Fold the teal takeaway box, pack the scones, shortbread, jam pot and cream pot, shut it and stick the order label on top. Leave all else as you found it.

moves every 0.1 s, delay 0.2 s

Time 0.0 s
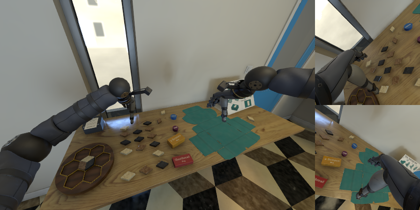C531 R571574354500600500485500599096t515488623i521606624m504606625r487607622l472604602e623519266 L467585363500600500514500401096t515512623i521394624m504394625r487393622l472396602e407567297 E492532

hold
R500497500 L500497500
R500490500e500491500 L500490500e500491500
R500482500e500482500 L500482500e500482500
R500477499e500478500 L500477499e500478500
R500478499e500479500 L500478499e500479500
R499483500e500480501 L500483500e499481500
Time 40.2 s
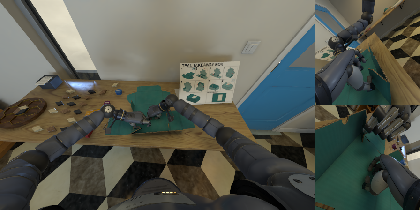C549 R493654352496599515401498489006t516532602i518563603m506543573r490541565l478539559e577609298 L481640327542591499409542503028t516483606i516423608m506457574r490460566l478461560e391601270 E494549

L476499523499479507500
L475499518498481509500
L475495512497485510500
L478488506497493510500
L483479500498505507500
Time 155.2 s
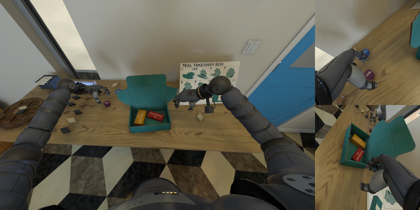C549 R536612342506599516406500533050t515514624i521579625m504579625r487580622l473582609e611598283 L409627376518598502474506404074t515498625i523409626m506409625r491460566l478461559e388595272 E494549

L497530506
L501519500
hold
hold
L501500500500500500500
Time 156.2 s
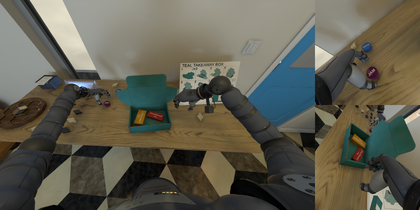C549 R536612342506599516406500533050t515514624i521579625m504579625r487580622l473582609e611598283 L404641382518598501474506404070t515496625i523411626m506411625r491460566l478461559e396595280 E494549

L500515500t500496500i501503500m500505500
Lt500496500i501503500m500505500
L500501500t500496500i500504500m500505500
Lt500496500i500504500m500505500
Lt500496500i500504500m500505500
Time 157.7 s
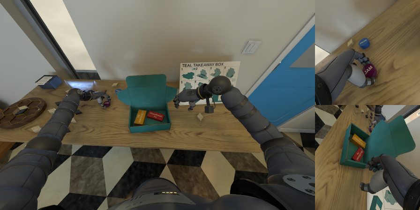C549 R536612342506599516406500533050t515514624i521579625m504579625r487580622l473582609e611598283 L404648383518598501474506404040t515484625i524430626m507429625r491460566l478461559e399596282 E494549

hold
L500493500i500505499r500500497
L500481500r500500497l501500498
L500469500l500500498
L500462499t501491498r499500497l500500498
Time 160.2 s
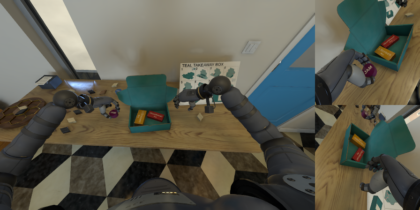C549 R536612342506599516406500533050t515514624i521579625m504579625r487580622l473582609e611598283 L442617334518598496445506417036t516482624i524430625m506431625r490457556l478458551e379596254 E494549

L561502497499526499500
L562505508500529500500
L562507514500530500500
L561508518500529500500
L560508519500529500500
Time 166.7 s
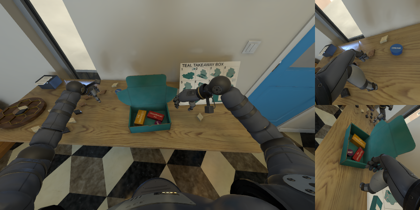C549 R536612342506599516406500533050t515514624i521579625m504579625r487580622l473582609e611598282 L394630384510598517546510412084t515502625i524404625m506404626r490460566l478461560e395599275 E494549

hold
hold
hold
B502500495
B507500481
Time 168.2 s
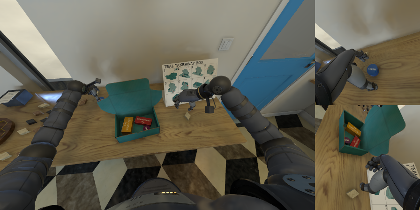C549 R536611342506598516406500533050t515514624i521579625m504579625r487580622l473582609e611598283 L395629385510598517546511412084t515502625i524404625m506404626r490460566l478461560e396599277 E494549

hold
hold
R499499499
hold
L499501503
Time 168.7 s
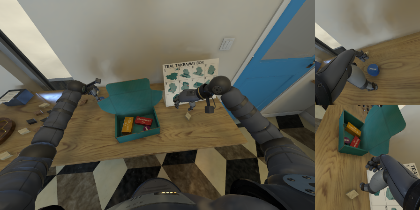C549 R536612342506599516406500533050t515514624i521579625m504579625r487580622l473582609e611598283 L395629385510598517546511412084t515502625i524404625m506404626r490460566l478461560e396599276 E494549

L492503514500498500500
L485507524500497500500
L488519519
L495529508
L499522501
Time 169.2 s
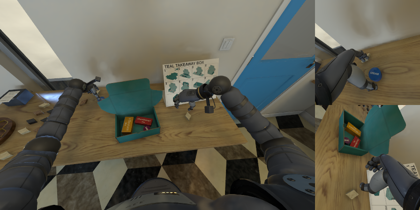C549 R536612342506599516406500533050t515514624i521579625m504579625r487580622l473582609e611598283 L390632392510598517549510413084t515502625i524404625m506404626r490460566l478461560e398597281 E494549

L500507499
hold
hold
hold
hold
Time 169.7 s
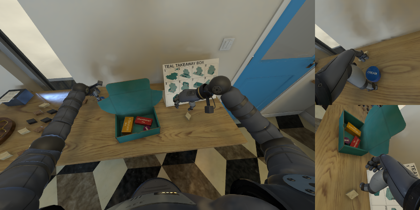C549 R536612342506599516406500533050t515514624i521579625m504579625r487580622l473582609e611598283 L390639392509598517549511413084t515502625i524404625m506404626r490460566l478461560e401598282 E494549

L499509500t500496500i500505500m500504500
L499518500
L500521500t500496500i500505500m500504500
L500518500t500496500i500505500m500505500
L500511500t500496500i500505500
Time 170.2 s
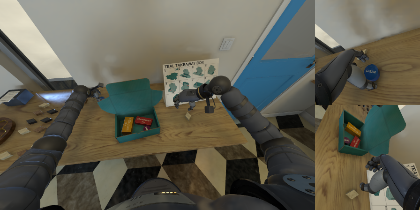C549 R536612342506599516406500533050t515514624i521579625m504579625r487580622l473582609e611598283 L389644392509598517549510413076t515499625i524408625m506407626r490460566l478461560e402598282 E494549

Lt500496500i500505500m500505500
L500500500500499500500t500496500i500505500m500505500
Lt500496500i500505500m500505500
Lt500496500i500505500m500505500
Lt500496500i500505500m500505500
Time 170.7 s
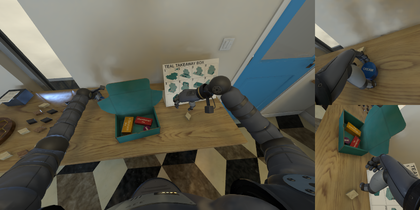C549 R536612342506599516406500533050t515514624i521579625m504579625r487580622l473582609e611598283 L390648393509598517549510414063t515493625i524416625m506415626r490460566l478461560e404599283 E494549

Lt500496500i500505500m500506500
Lt500496500i500505500m500506500
Lt500496500i500505500m500506500
Lt500501500i500501500m500506500
Lt500498500i500501500m500501499
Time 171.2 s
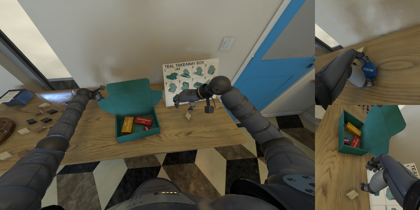C549 R536612342506599516406500533050t515514624i521579625m504579625r487580622l473582609e611598283 L390648393509598517549510414050t515488625i524423625m506424626r490460566l478461560e404599283 E494549

Lt500493500i499503500m500502499r500500499l500500499
Lt501487498i499505499m500503498r500500497l501500497
Lt501487499i499506499m500505499
Lt501487499i500507499m500507499r500500497l501499497
L500498500r500500497
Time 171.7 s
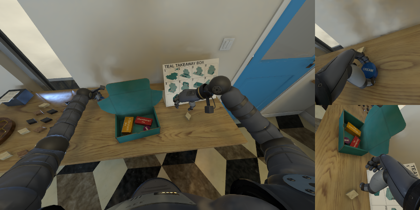C549 R536612342506599516406500533050t515514624i521579625m504579625r487580622l473582609e611598283 L390648392509598517549510414047t515486624i523425625m506425625r490460564l479461558e404599283 E494549

L500487500r500500497l501500498
L500474500t500488498m500506498r500500497l500500498
L500465500
L500461499r500499497l500500498
L500464500
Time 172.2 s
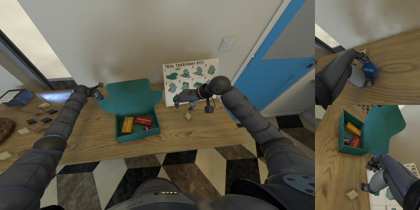C549 R536612342506599516406500533050t515514624i521579625m504579625r487580622l473582609e611598282 L390641392509598517549510414046t515486625i524426625m506426625r490460560l479460554e402598282 E494549

L501472500t501487499r500499498l500499498
L501485500
L500494500
Lr500499499l500499499
hold
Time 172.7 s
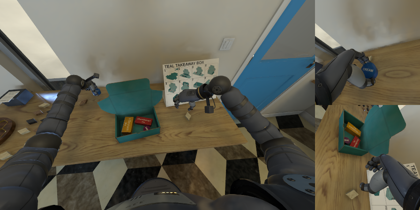C549 R536612342506599516406500533050t515514624i521579625m504579625r487580622l473582609e611598283 L390627392509598517549510414046t515486624i524426625m506426625r490459557l478459551e399595283 E494549

B500500501
Lr499498499 B497500511
B492500528
L498500498 B487499545
R497498497 L496499496 B485499552
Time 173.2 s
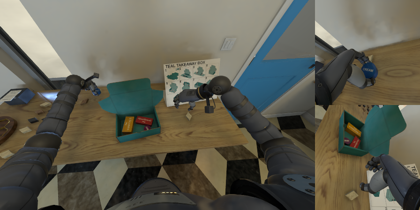C549 R536612342505599516406500533050t515514624i521579625m504579625r487580622l473582609e611598281 L389627392509598517549510414046t515486624i524426625m506426625r490457556l478458551e399595284 E494549

B487499546
B492500529
L504500503
R505502503
L503500503
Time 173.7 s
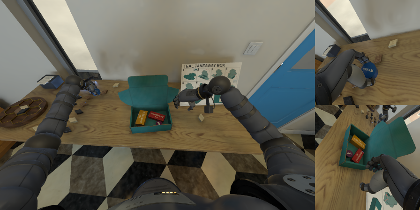C549 R536611342506598516406500533050t515514624i521579625m504579625r487580622l473582609e612598284 L389627392510598517549510414046t515486624i524426625m506426625r490457556l478458551e400595284 E494549

hold
hold
hold
hold
R501501501
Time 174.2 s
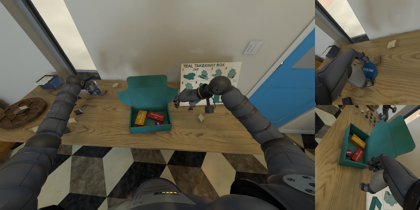C549 R536611342506598516406500533050t515514624i521579625m504579625r487580622l473582609e611598283 L390627393509598517549510414046t515486624i524426625m506426625r490457556l478458551e399595284 E494549

hold
hold
L512496487500504500500
L526492475500508500500
L535489465500511500500
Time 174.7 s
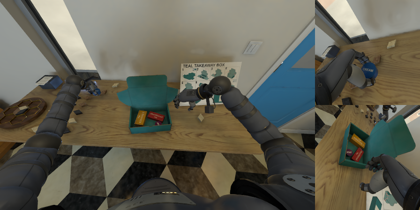C549 R536612342506599516406500533050t515514624i521579625m504579625r487580622l473582609e611598282 L390626392509598517549510413046t515486624i524426625m506426625r490457556l478458551e399595283 E494549

L541487460500514500500
L544487457500515500500
L545488457499515499500
L545488457499514499500t502487499i499506499m500505499
L544487457500514500500
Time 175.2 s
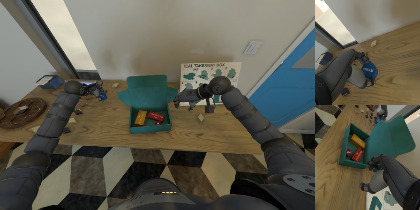C549 R536612342506599516406500533050t515514624i521579625m504579625r487580622l473582609e611598283 L411620372513598515527511404046t515486624i524426625m506426625r490457556l478458551e392602269 E494549

L545487457500515500500e491500484
L545487458499515499500
L546489459499516499500
L548491461499518500500
L552495467499521500500
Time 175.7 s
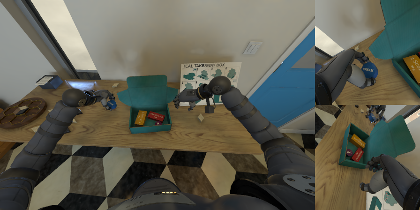C549 R536612342506599516406500533050t515514624i521579625m504579625r487580622l473582609e611598283 L436614349516598511501511401046t516486625i524426625m506426625r490457556l478458551e388604259 E494549

L556500475499525499500
L559507485499528499500
L560513495500531499500
L558517502500532500500
L554520505500531500500
